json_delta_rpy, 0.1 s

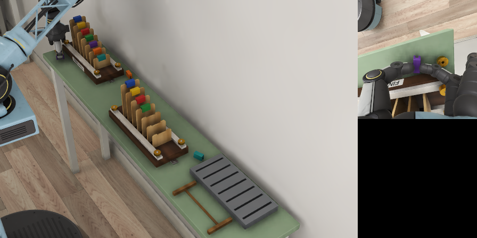R 485 616 22, 0 0 -100, 27 96 0, 9, tips 0 -19 158, 30 117 164, 0 14 160, -30 118 162. Base. Camera -60 -1420 1284, 40 66 -63, 86 -51 0

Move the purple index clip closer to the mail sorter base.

{"arm": {"position": {"x": -3.1, "y": -0.3, "z": 8.0}, "rotation": {"roll": 0.0, "pitch": 0.0, "yaw": 0.8}, "grip": 0.00, "index": {"index_x": 0.0, "index_y": -2.0, "index_z": 1.2}, "ring": {"ring_x": 0.0, "ring_y": -1.8, "ring_z": 1.3}}}
